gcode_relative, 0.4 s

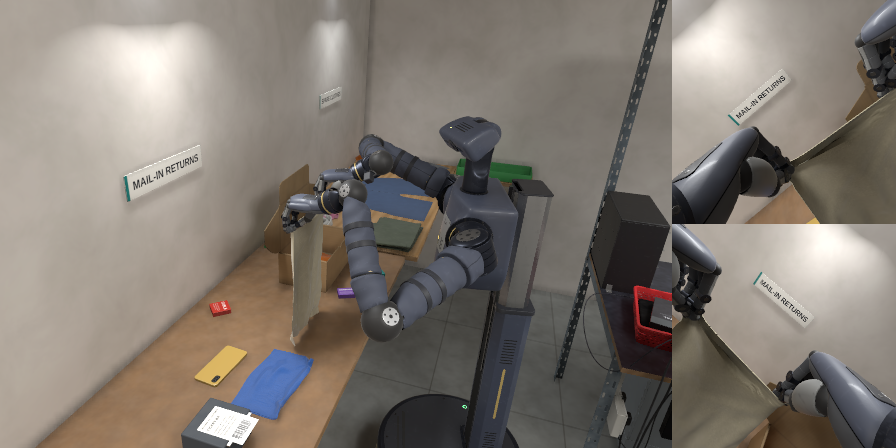R 500 -7 1192, 42 -1 -91, 91 -1 42, 0, tips 14 49 124, 23 49 125, 2 49 126, -12 46 122, -28 49 110. L 544 186 1192, 39 -15 -91, -85 32 -42, 0, tips 13 -46 123, 21 -50 126, 2 -47 125, -12 -47 122, -28 -49 109. Base. Camera 305 1367 1742, 10 -91 -41, -99 -12 3

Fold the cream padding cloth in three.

T1 G91 G1 X-7.3 Y-15.0 Z2.2 A0.0 B-0.4 C0.0 S0.2
T2 G91 G1 X-7.1 Y-15.1 Z1.6 A-0.1 B0.0 C-0.5 S0.0
